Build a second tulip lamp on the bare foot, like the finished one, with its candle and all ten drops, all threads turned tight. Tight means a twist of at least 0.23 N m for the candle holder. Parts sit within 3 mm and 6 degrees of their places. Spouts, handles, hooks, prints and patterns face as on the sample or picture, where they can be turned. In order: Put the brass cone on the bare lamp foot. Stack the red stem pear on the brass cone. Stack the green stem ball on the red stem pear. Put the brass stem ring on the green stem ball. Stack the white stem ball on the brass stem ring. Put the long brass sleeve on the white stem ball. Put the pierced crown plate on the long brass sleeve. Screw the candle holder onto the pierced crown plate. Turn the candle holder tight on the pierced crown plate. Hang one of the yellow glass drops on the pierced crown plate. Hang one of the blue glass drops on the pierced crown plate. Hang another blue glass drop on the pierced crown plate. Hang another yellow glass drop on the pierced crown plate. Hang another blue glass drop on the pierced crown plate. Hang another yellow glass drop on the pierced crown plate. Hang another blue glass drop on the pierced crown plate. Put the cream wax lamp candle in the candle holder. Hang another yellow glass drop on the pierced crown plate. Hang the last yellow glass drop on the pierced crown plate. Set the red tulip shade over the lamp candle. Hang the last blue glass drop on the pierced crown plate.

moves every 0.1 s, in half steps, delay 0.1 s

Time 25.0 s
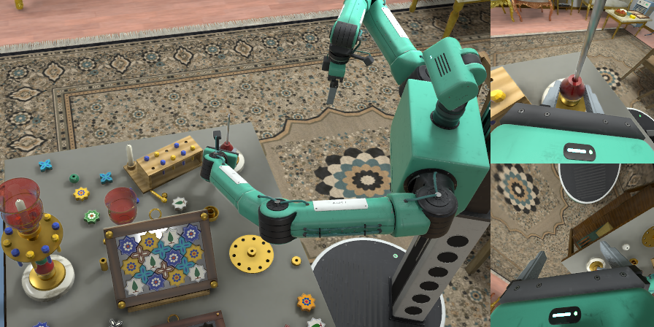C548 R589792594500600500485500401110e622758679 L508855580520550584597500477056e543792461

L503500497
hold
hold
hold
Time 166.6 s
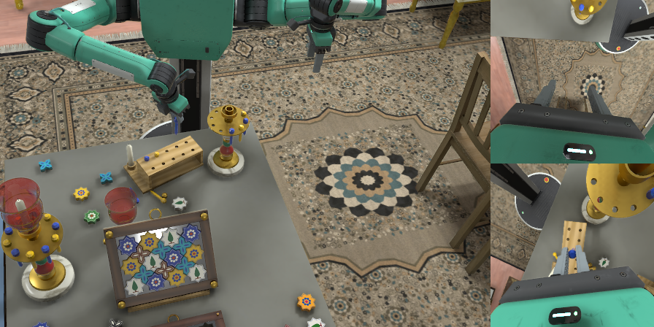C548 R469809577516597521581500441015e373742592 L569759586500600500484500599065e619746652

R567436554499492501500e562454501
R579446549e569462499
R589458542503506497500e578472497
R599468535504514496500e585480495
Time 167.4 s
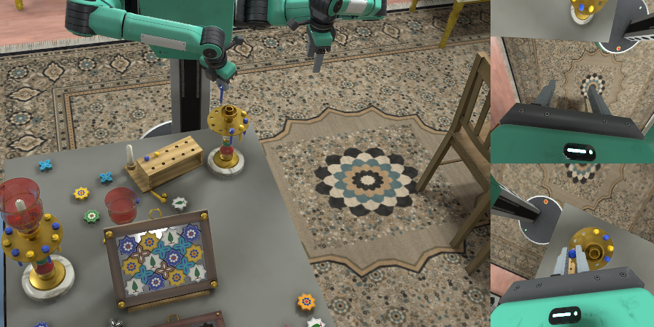C548 R508793592520595523575501433015e405733591 L569759586500600500484500599065e619746652

R533504502503510494500
hold
R499502501
hold
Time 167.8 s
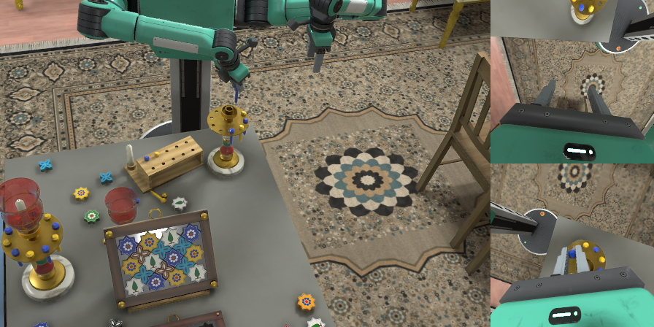C548 R514793592525594524570500429015e408734590 L569759586500600500484500599065e619746652

hold
hold
R499516501
R499530501
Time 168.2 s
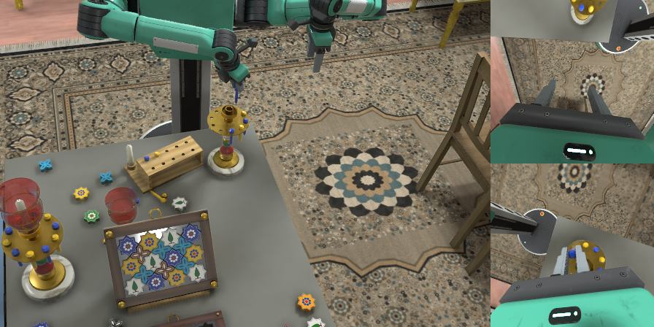C548 R514793592525594524570500429015e408734590 L569759586500600500484500599065e619746652

R499538501
R499538501
R499542501
R499546501
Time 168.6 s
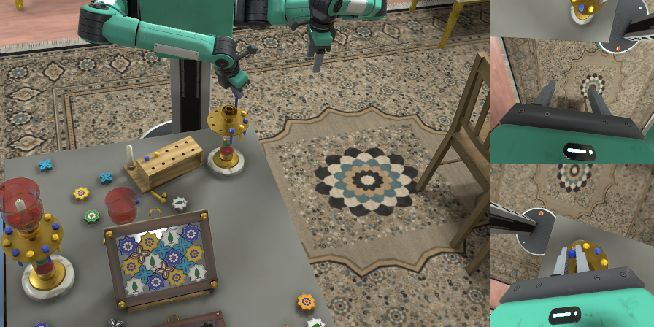C548 R515801592524594524570500429015e408738588 L569759586500600500484500599065e619746652

R497556503500502500500e507518493
R497560503e510518493
R499546501
R499532501500500500511
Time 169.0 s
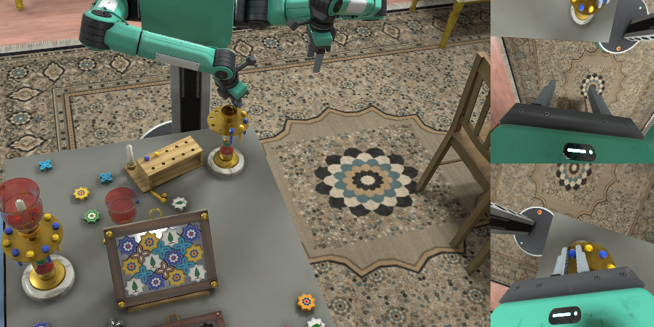C548 R515813592525594524570500428015e410742586 L569759586500600500484500599065e619746652

hold
hold
hold
hold
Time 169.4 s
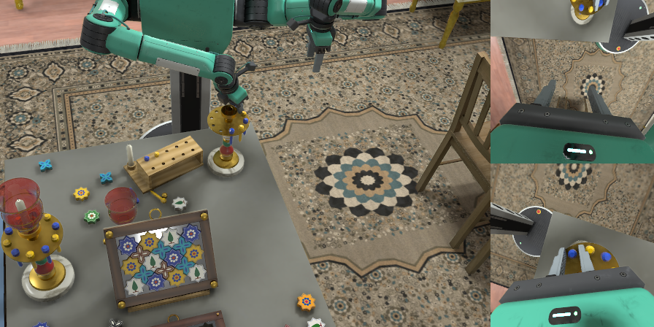C548 R515815592524594524570500428026e410743586 L569759586500600500484500599065e619746652

hold
hold
R497486503
R494468503
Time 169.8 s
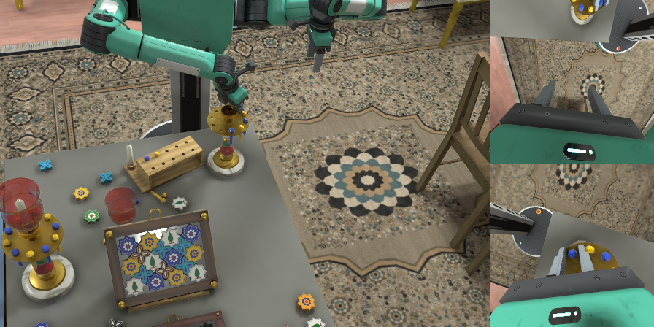C548 R515815592524594524570500428026e410743586 L569759586500600500484500599065e619746652

R482454504497496500500
R460456508496490504500
R429470511493482507500
R404490513490476507507e432478511
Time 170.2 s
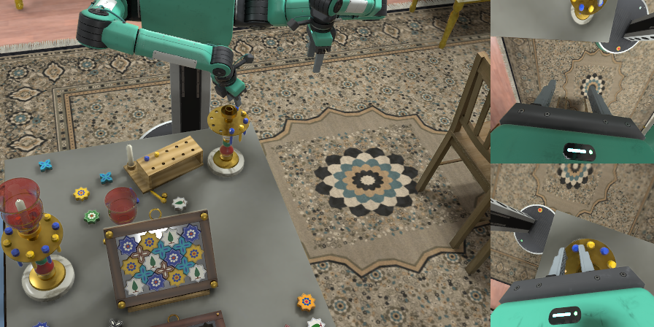C548 R509806593521595523573500432026e403738588 L569759586500600500484500599065e619746652

R390502513490472507500e423482513
R388506509489472508500e422488515
R393518499489472508500e426498513
R395532488489472508500e429506511
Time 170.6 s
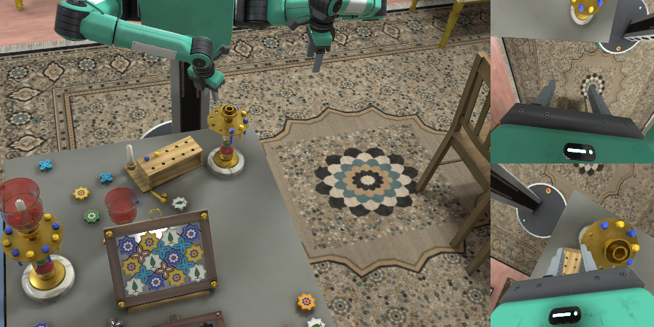C548 R486806595512597519585499448033e386736591 L569759586500600500484500599065e619746652

R407548474487472507500e439518506
R418560462489474506500e449526502
R430570454489478506500
R440574450490480504500
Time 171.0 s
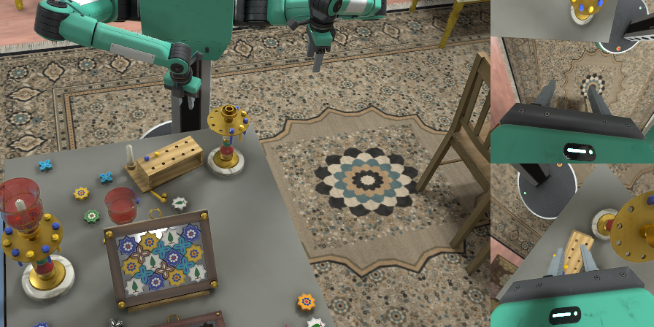C548 R468817588505599512594500466033e374741592 L569759586500600500484500599065e619746652

R444576446490480504500
R445576444489480503500
R448574447489482503500e476534498
R450572449490482501500e480530500
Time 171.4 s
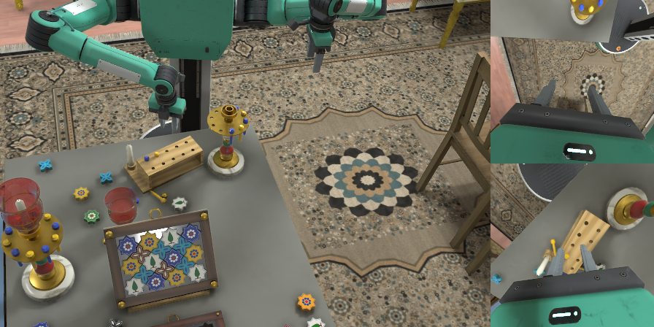C548 R456833576501600505598500480033e367750591 L569759586500600500484500599065e619746652

R458560457493486501500
R471542470494490500500
R483522486
R494508497497498500500
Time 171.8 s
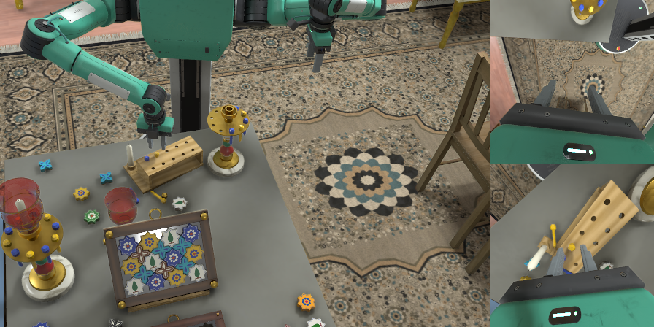C548 R448845567500600501599500490033e364755591 L569759586500600500484500599065e619746652

hold
hold
hold
R500516500
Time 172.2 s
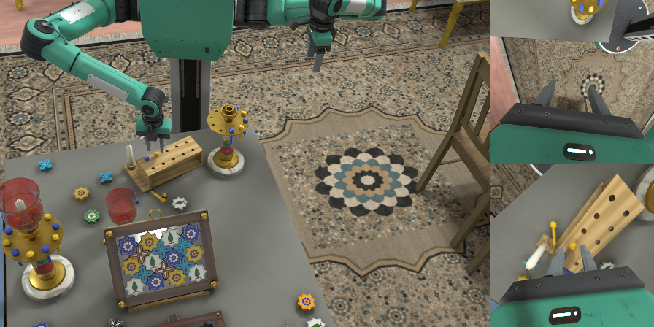C548 R448845567500600500600500490033e364755591 L569759586500600500484500599065e619746652

R501530499500500500493
R500534500
R499528501
R497516503
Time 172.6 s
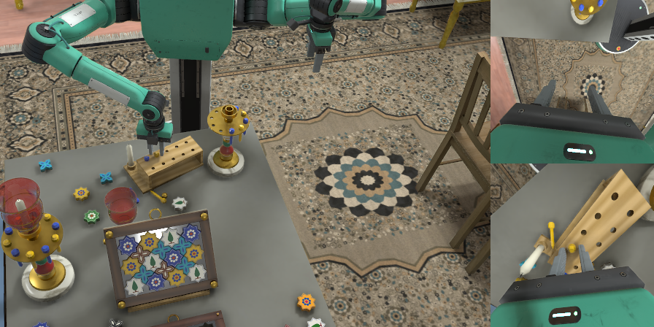C548 R448850567500600500600500490026e366759589 L569759586500600500484500599065e619746652

R499506501
hold
R500502503500500500474
hold
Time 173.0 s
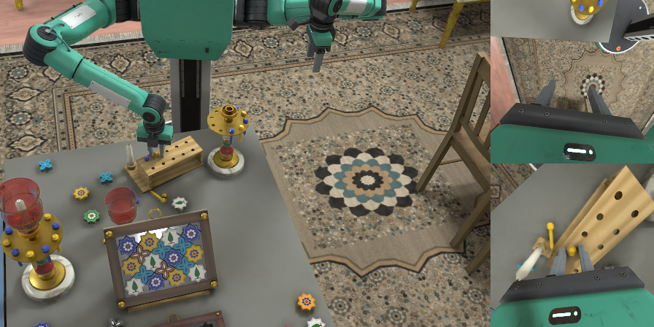C548 R448852567500600500600500490016e366759589 L569759586500600500484500599065e619746652

R497500503
hold
R499498501
R499478501
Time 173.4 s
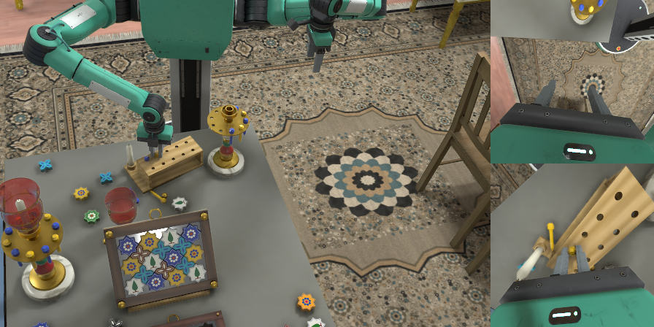C548 R448851567500600500600500490016e366759589 L569759586500600500484500599065e619746652

R499456501
R497434503e491458514
R501422504e496450516
R517416511
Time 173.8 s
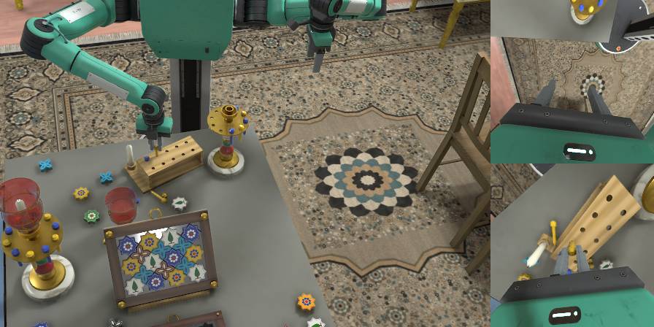C548 R449836567500600500600500490016e364751592 L569759586500600500484500599065e619746652

R535418522500502500500
R556422532
R569430539503504500500
R576432543e562456495
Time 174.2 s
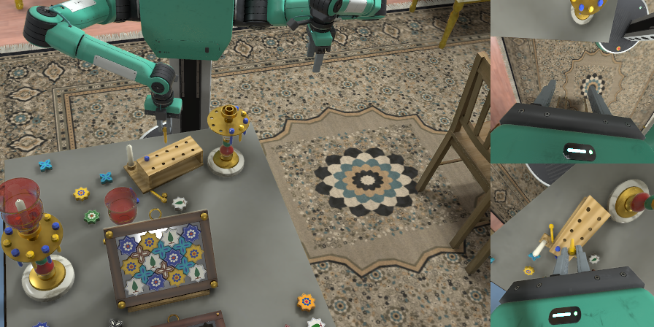C548 R462819574500600501599500488016e371743592 L569759586500600500484500599065e619746653

R576430543501504499500e565452501
R574430545501504499500e565456504
R573432543e565462504
R577434542501502499500e572462505
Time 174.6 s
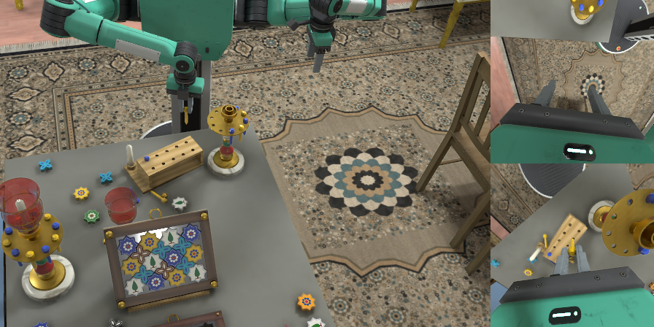C548 R477806582500600502599500486016e385733592 L569759586500600500484500599065e619746652

R584440540e581466505
R590454538500498500500e589474505
R593468535497494500500e593480507
R580482528497492500500e581488508
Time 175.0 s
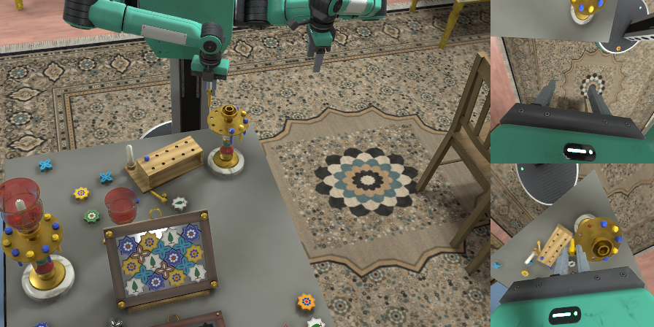C548 R496795590500600501599501487016e404727594 L569759586500600500484500599065e619746652

R559492520497494500500
R530498510
R507500504
hold
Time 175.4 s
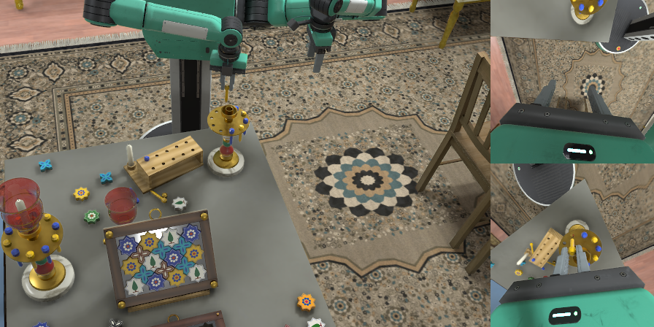C548 R505794592499600500599501490016e412726595 L569759586500600500484500599065e619746652

hold
hold
hold
R497520500
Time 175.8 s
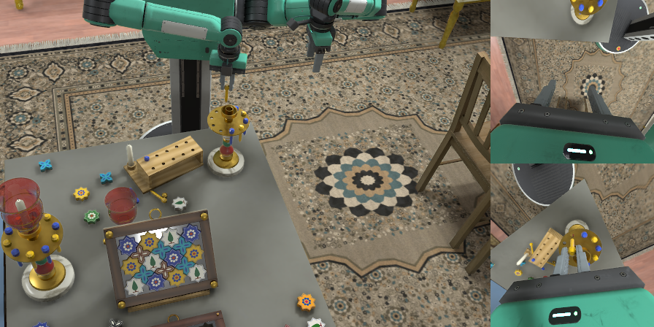C548 R505794592499600500599501490016e412726595 L569759586500600500484500599065e619746652

R496538501
R496548501
R496550501
R499560501499500499500
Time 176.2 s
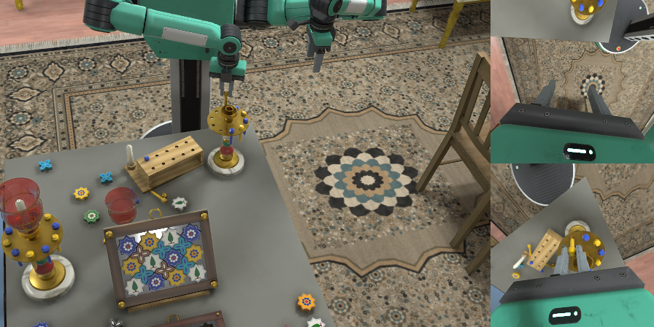C548 R504803592499600500599501490016e413730592 L569759586500600500484500599065e619746652

R499570501e510526487
R497564503e510522490
R499544501501500499510e509518492
R499522501
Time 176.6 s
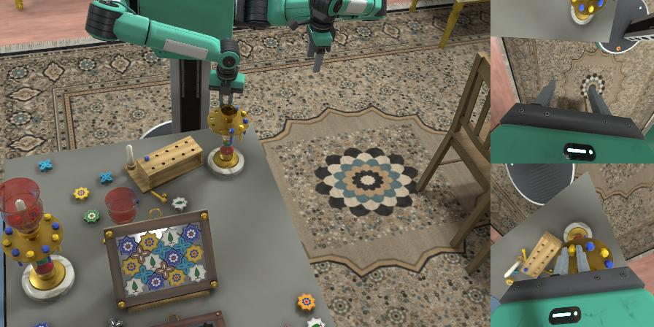C548 R505816592500600500600500490026e414735590 L569759586500600500484500599065e619746652

hold
R497502503
hold
hold
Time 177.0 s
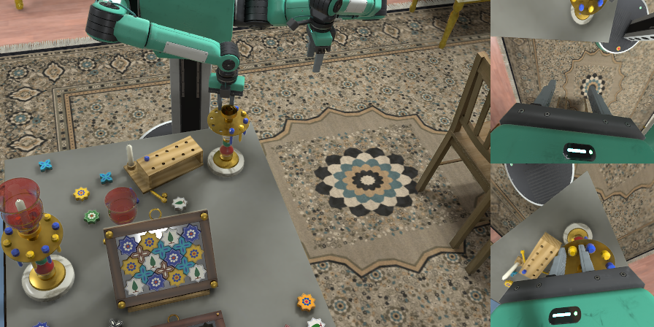C548 R505816592500600500599500490026e414736590 L569759586500600500484500599065e619746652

R497484503
R494468503
R480458494
R459462484
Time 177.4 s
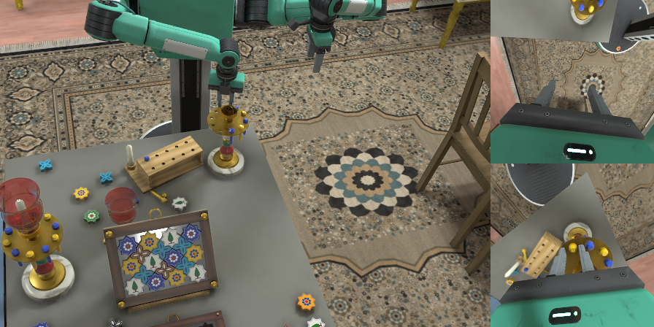C548 R503811591500600500599500490026e412733590 L569759586500600500484500599065e619746652

R431482470
R410506462500500500507e418502499
R400522458e411508500
R401528457
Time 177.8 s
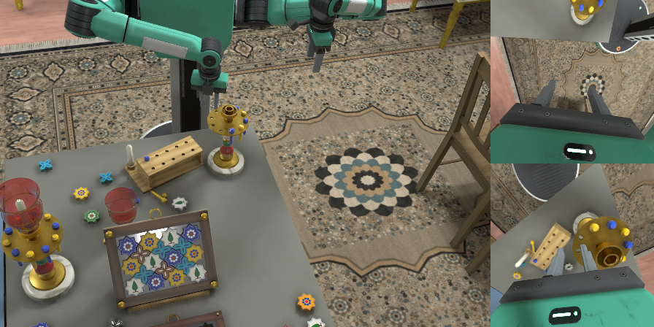C548 R486810583500600500599500490033e395734591 L569759586500600500484500599065e619746652

R406536458
R408546461499500501500
R414556464e432528505
R418566465e441532505
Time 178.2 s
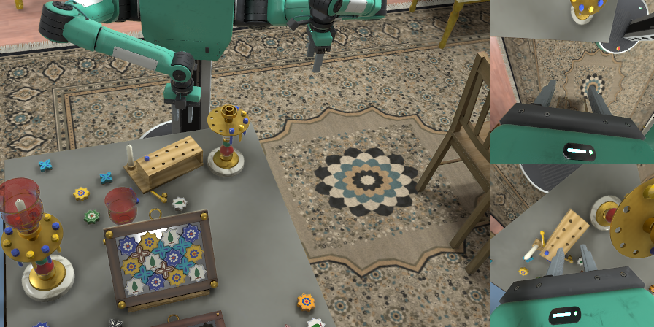C548 R466819574500600500600500490033e377740591 L569759586500600500484500599065e619746652

R421572465e445538504
R423576467e448542504
R424576468e448540507
R428574470e453542507
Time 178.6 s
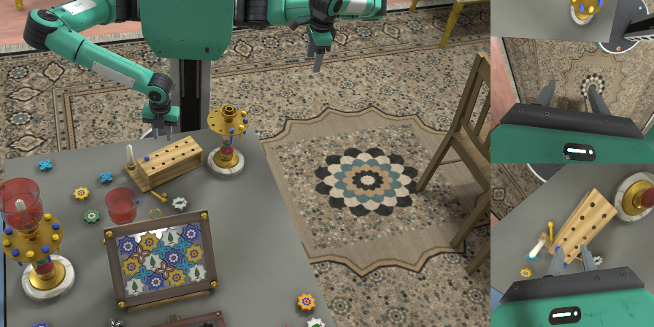C548 R448837566500600500600500490033e365749592 L569759586500600500484500599065e619746652

R441560474e465532507
R456544481e477520505
R477524491
hold
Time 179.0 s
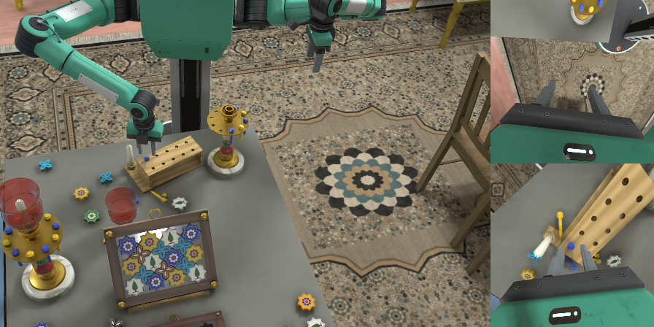C548 R440845562500600500600500490033e360755593 L569759586500600500484500599065e619746652

hold
R497500503
hold
hold
R499502501
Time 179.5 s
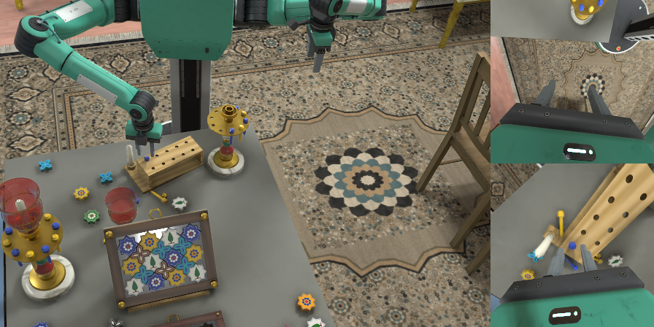C548 R440845562500600500600500490033e360755593 L569759586500600500484500599065e619746652

hold
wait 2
R499516501
R499530501500500500493
R499534501
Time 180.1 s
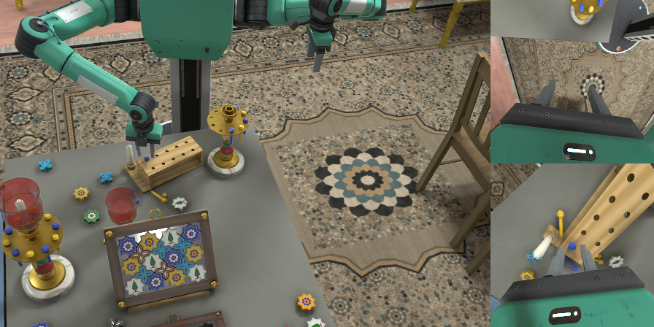C548 R440849562500600500600500490026e360756592 L569759586500600500484500599065e619746652

R497528500
R499516501
hold
hold
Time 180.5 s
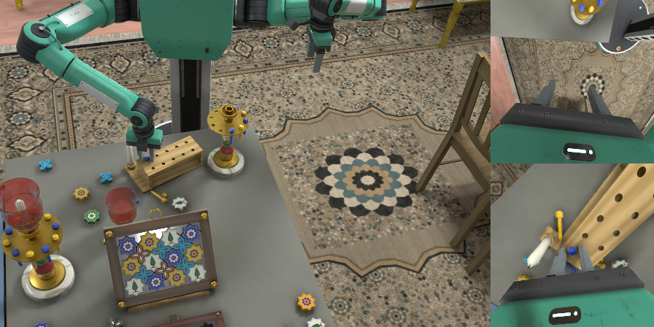C548 R440852562500600500600500490026e361759592 L569759586500600500484500599065e619746652

R499500501499500499474
hold
hold
hold
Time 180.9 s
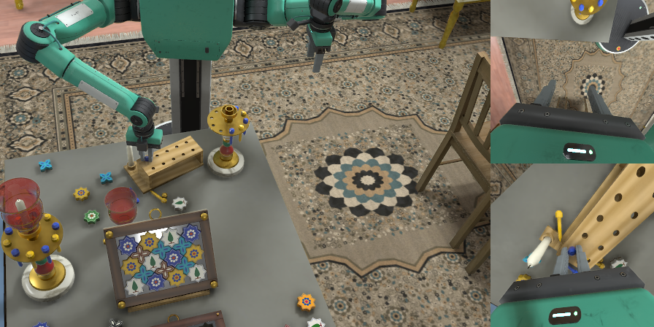C548 R441851562500600500600500490016e360758592 L569759586500600500484500599065e619746652

R497498503
R497480503
R499456501
R499434501
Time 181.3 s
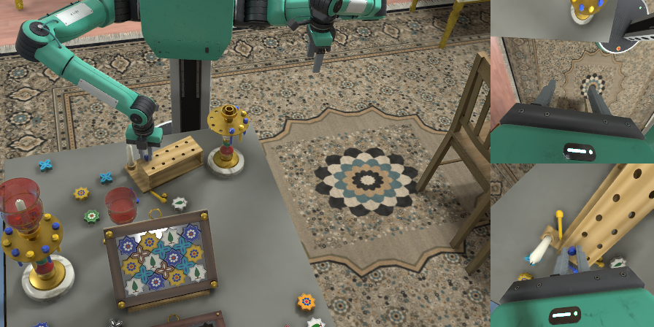C548 R440847562500600500600500490016e359756593 L569759586500600500484500599065e619746652

R503422503e497456514
R524424507e517454506
R551432512503502500500e538462493
R575440519e558464485
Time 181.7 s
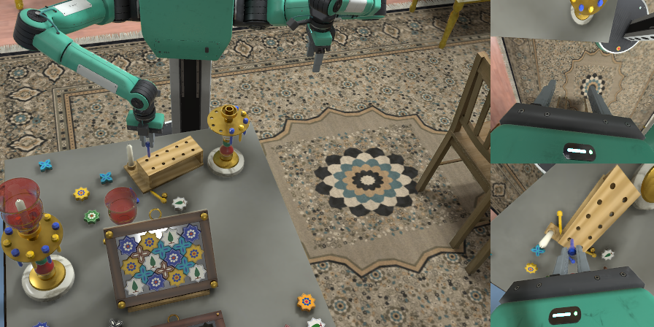C548 R446831563500600500599500489016e362748594 L569759586500600500484500599065e619746653

R586446528e568464484
R579442543500498500500e561462491
R567432554499494499500e548458501
R562430560499492499500e545456506
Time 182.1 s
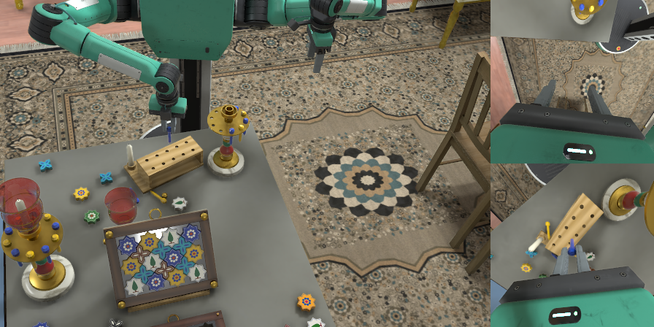C548 R463817571500600500600500491016e375739592 L569759586500600500484500599065e619746652

R563432559500492500500e551458506
R574438550e565460504
R584442543500500500500e578462502
R592448539500504500500e583468502
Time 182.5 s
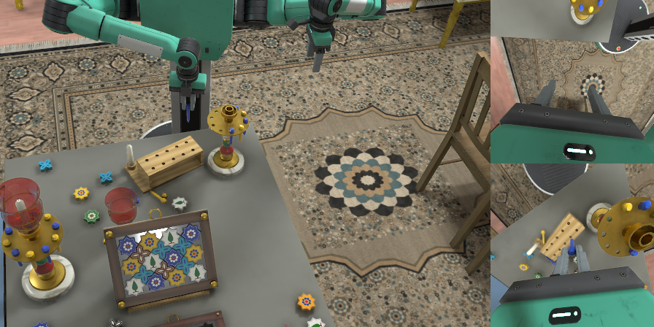C548 R482802582499600500600501494016e388730593 L569759586500600500484500599065e619746652

R590452535501506499500e583472505
R572462528
R551472520499504499500
R525486512
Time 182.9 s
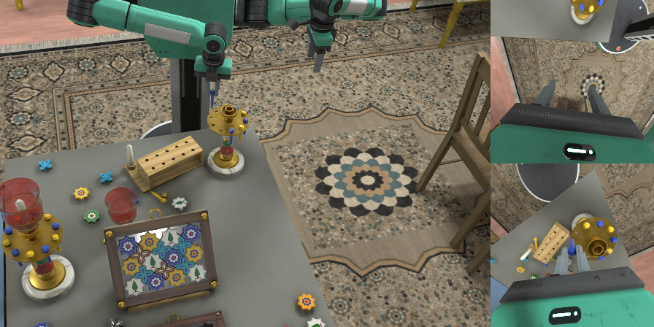C548 R497794588500600500600500490016e403726594 L569759586500600500484500599065e619746652

hold
hold
hold
hold
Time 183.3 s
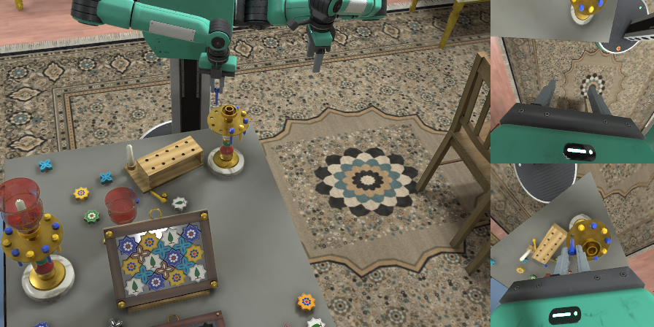C548 R497794588500600500599500490016e404725595 L569759586500600500484500599065e619745652

hold
R499520501
R500538503
R500548503
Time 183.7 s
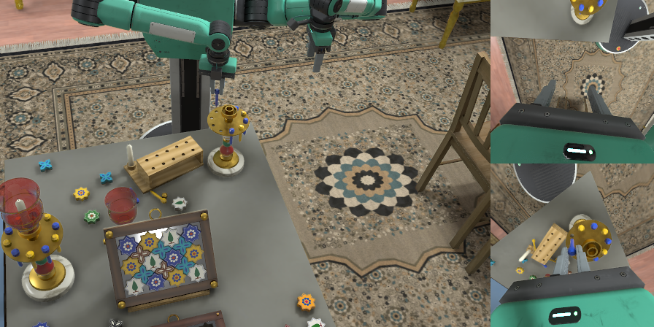C548 R497798588500600500599500490016e405727593 L569759586500600500484500599065e619746652

R499548501
R497560503e509522489
R497570503e510524487
R497562503e510524487
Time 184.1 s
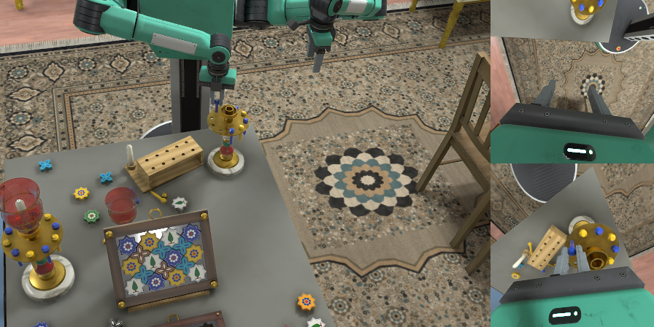C548 R497810588500600500600500490016e407732591 L569759586500600500484500599065e619746652

R499544501500500500510e509518492
R499522501
hold
R497500503
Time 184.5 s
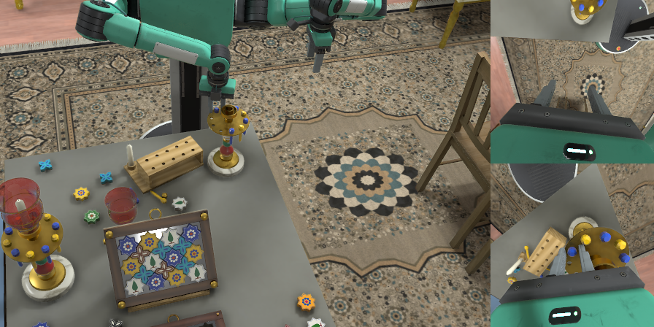C548 R497816588500600500600500490026e408735590 L569759586500600500484500599065e619746652

hold
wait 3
R499484501
R494468500500498500500
R479462498500494500500
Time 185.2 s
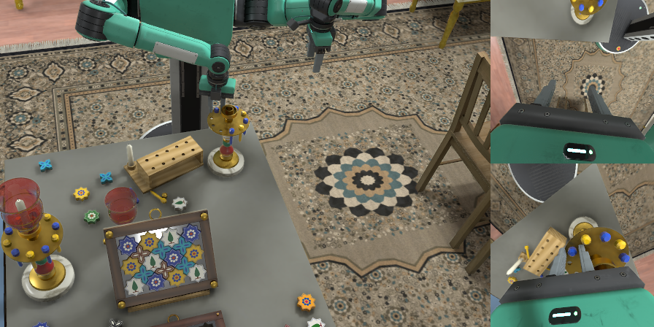C548 R497813588500600500600500491026e407733590 L569759586500600500484500599065e619746652

R459472493500490500500
R432500482499482499500
R413526476499476499513e419518498
R404540474500474500500e415524499
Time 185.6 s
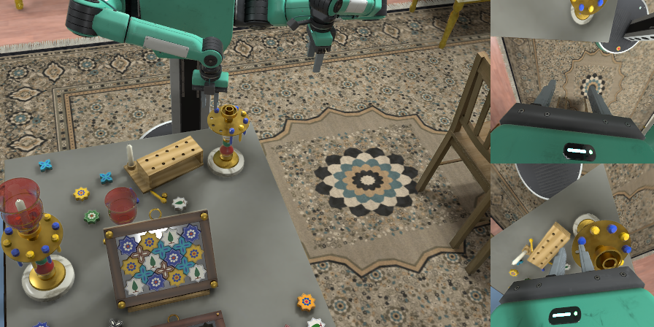C548 R487811585500600500600500501026e393734590 L569759586500600500484500599065e619746652

R401542474500474500500e415528502
R401542474500474500500e414532506
R403542475500474500500e415532510
R403542475500472500500e415532516
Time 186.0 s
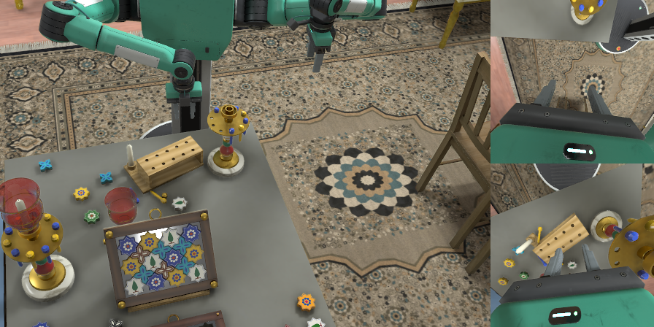C548 R466819579501600500598499520039e374741592 L569759586500600500484500599065e619746652

R403542472499472501500e419532520
R404542474499474501500e422534523
R404540474500474500500e426532528
R403542475500474500500e429530530
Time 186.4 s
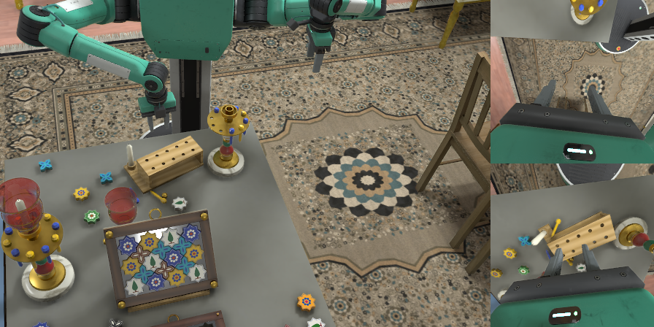C548 R446828573501600500592499540039e356749597 L569759586500600500484500599065e619746652

R408540475499476501500
R424532479499480501500
R444526485500484500500
R470514493
